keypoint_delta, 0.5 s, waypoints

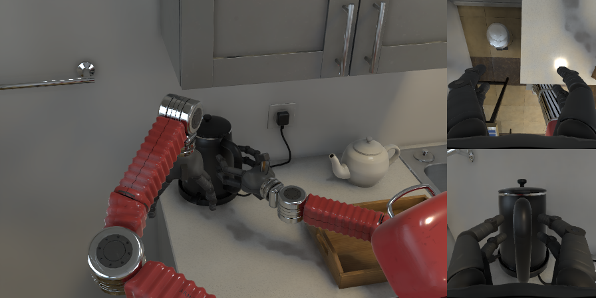R 42 938 1401, -64 -5 77, 77 -1 64, 55, tips 18 -36 147, 18 35 146, -18 36 147, -18 -36 147. L -74 854 1094, -1 100 4, 97 0 22, 120, tips 18 68 147, 18 -68 147, -18 -68 147, -18 68 147. Camera 1094, 1 54 84, 100 -2 0

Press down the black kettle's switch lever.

R553496451503501503496502498t500500499i500500500m500500500r500499500 L508542532454485564517486579t500486500i500520500m500520500r500480500
